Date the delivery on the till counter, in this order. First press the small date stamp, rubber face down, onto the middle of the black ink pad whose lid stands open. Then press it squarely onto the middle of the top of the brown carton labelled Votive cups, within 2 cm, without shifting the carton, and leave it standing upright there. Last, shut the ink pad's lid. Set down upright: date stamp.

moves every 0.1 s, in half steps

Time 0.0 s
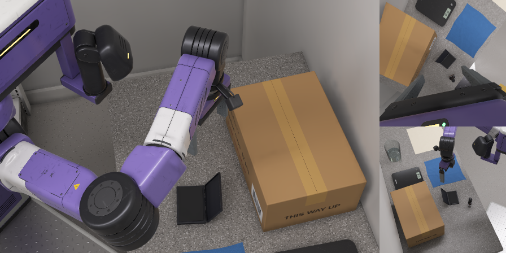C555 R497772437500600500443500418110e461715360

R497498500500500500494
R489508503499502499500
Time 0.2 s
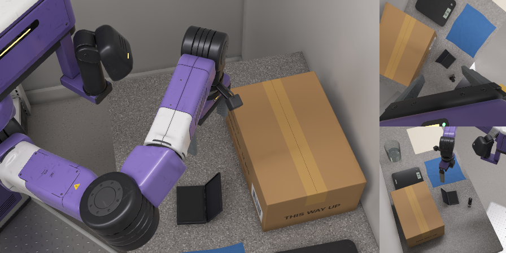C555 R496772437500600500443500418104e461715360

R473524511496504496484
R457542520494508492500
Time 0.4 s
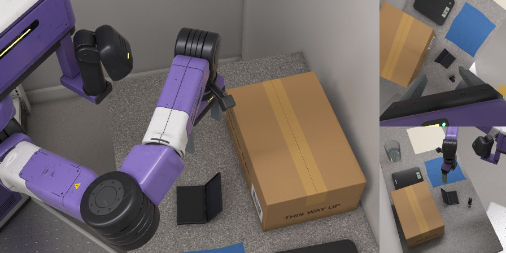C555 R493776439502600498441499419094e461715361

R443558526491510489488
R434566529490512490500
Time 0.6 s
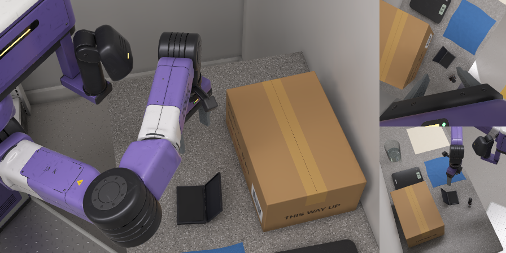C555 R486783442506600494438499422082e462715362

R432570532490512490490
R432570532490512488500
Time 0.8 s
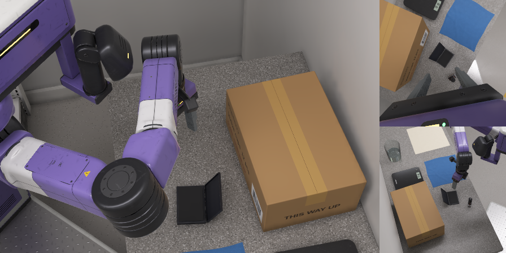C555 R481789444509599491435498424072e465714366

R432570532490514488489
R432570532491514489500
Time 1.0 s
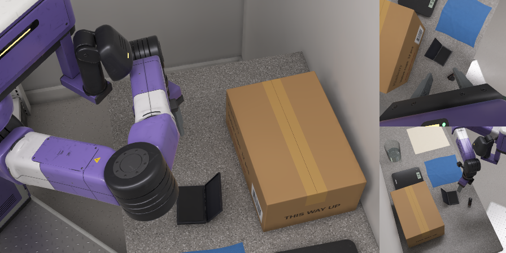C555 R472799448514598485430499428061e469714374

R430570530491512489489
R431568529490512490500
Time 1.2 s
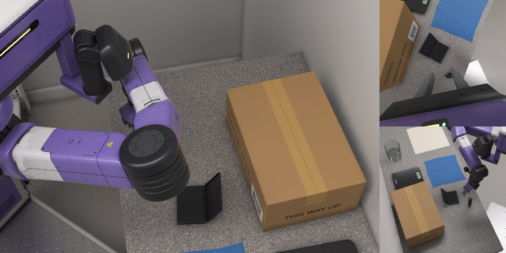C555 R465807452517596480427499432050e474716384

R434564529490512490496
R444554524493510490500
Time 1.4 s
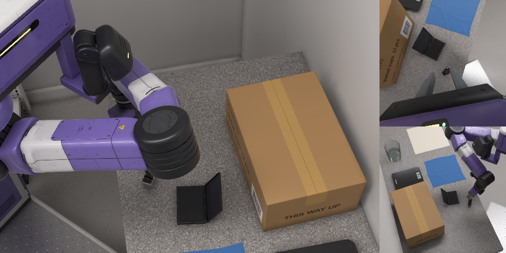C555 R458814455520595476424499435046e479720396

R459538517496508493500
R475520509497504497500
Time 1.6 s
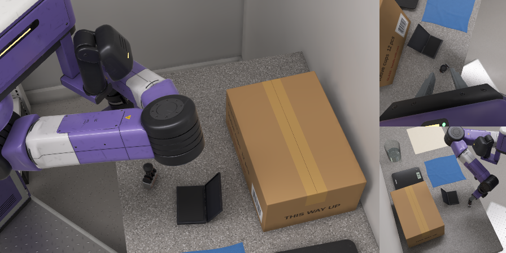C555 R454818456521594474422500437046e481723405

R489506503499502499500
hold
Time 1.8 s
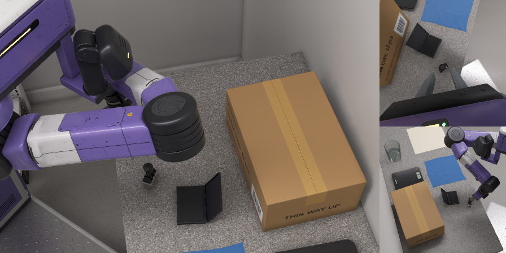C555 R454819457522594473422500437046e481724408

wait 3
R499496499
hold
hold
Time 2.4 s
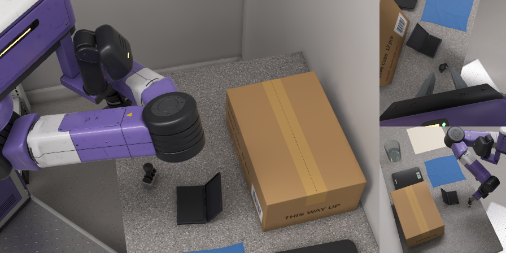C555 R454818457522594473422500437046e481724408

R499498499
R501512493
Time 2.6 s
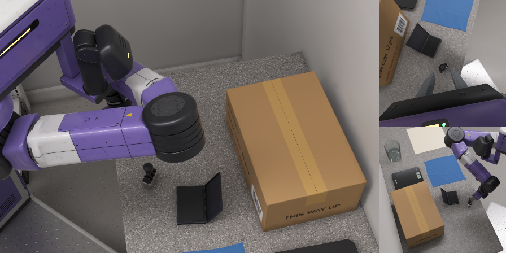C555 R454819457522594473422500437046e481724408

R505530489
R509546484
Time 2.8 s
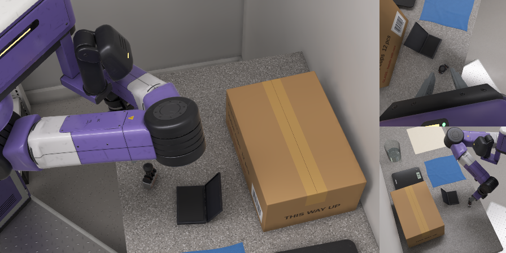C555 R455823455522594473422500437046e482726407

R512556481
R511552483
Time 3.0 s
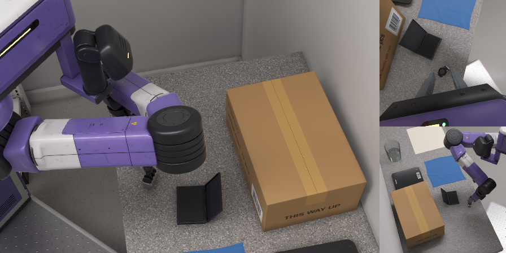C555 R456830453521594473422500437046e482730405

R508542486
R507530490
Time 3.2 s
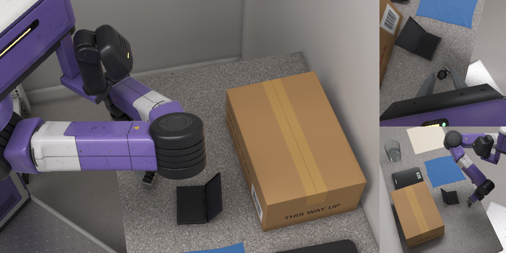C555 R458834452522594473422500437046e483734404

R504522493
R501512496
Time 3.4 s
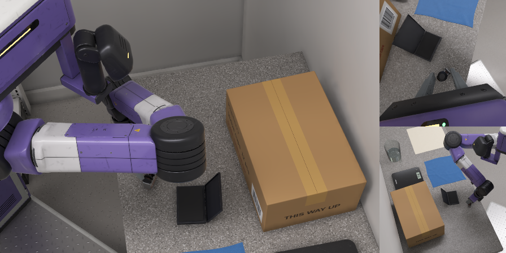C555 R458836451522594473422500437046e483736403

R499502499
hold
R497496500500500500460
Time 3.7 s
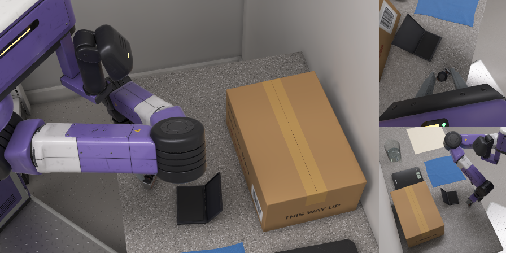C555 R458837451522594473422500437046e483736403

R499496499500500500460
R499498499500500500460
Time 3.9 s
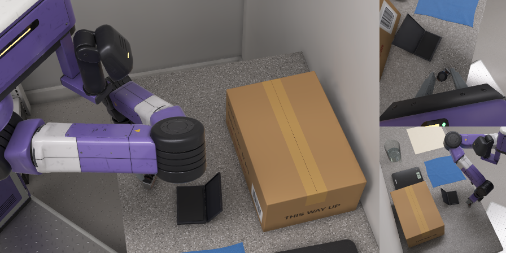C555 R458837451522594473422500437046e483736403

R499498499500500500460
hold
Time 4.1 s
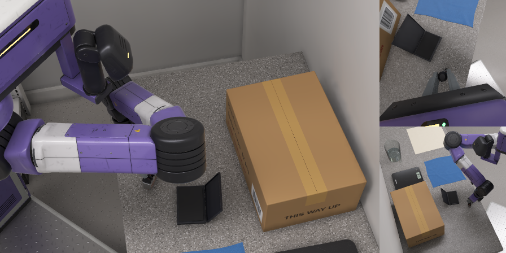C555 R458837451521594473422500437025e483736403

hold
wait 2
R499478499500498500500
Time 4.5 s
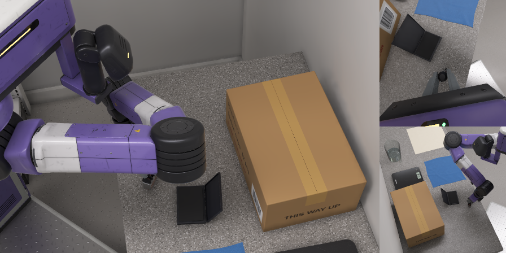C555 R458836451521594473422500437025e483736403

R504456496500496500500
R526450481500492500500
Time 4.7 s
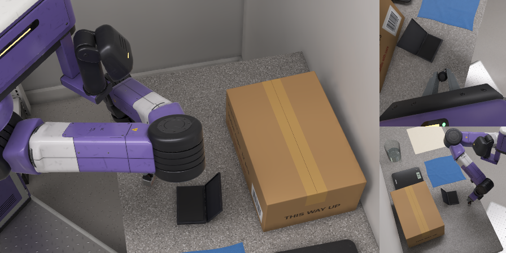C555 R459831450522594474424500435025e482732402

R550456465500488500500
R568474454500486500500
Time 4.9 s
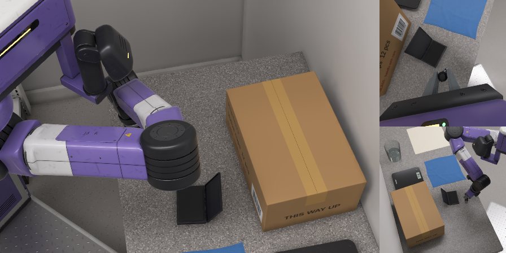C555 R466827446523594475427500432025e480727394

R576494451500484500500
R578502450501484499500
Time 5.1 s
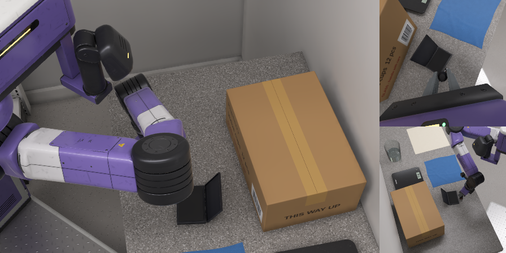C555 R475827440524594476431499427025e477724385

R569502453500486497500
R553500462499490499500
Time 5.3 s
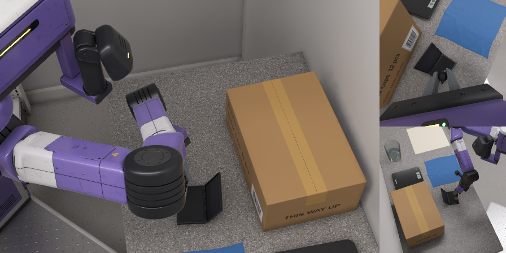C555 R482828436526594478435500424025e474722378

R535500475500492500500
R517498488
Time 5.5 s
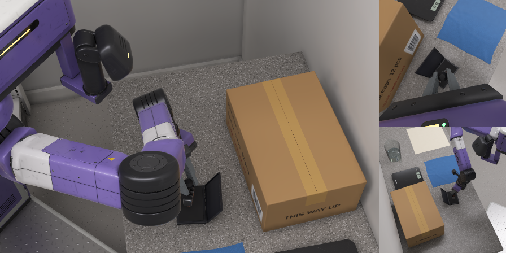C555 R485828433526594478437500423025e472721375

hold
hold
hold
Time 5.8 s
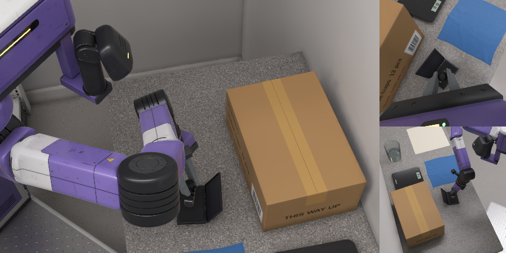C555 R485828433526594478437500423025e472721374

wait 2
R497498503
hold
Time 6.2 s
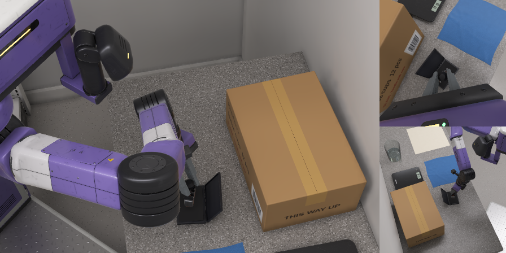C555 R485828433526594478437500423025e472721374

hold
hold
